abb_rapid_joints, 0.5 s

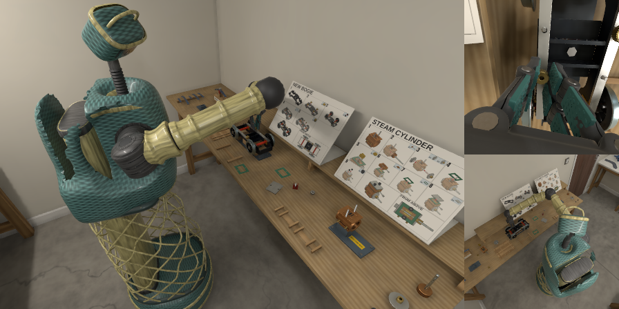R joints 107 -1 66 87 -71 -69 -9, 681 255 114, 1 -1 -100, -100 1 -1, 15. Torso joints 725. Base. Camera 226 -985 883, 19 78 -60, 96 -26 -4
MoveAbsJ [107.2,-0.8,66.3,87.2,-70.8,-68.6,-8.6], vmax, fine, tool0;
g_MoveTo 15.4;
Set_torso [724.7];
Set_base [0.0,0.0,0.0];

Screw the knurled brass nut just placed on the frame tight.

MoveAbsJ [112.6,-3.6,59.6,87.0,-62.9,-62.8,48.5], vmax, fine, tool0;
g_MoveTo 0.0;
